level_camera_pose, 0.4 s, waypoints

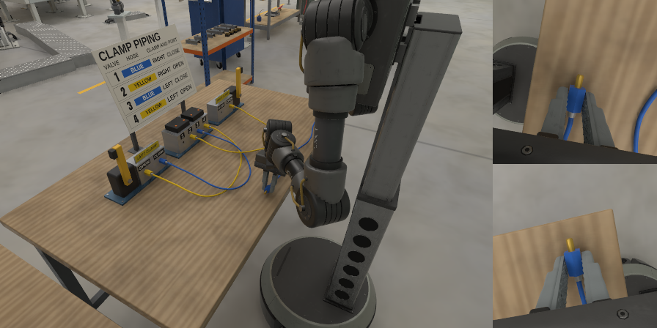R 421 697 1405, 10 98 19, 88 0 -48, 18. L 74 696 762, -12 98 -17, -88 -2 47, 18. Base. Camera 1572, 0 61 79, 100 0 0
R605674601510598519588500452018 L518674441488598483412498547018 B500500500

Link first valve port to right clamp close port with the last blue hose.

R601668601510598519588500453000 L516668444483597486413492549000
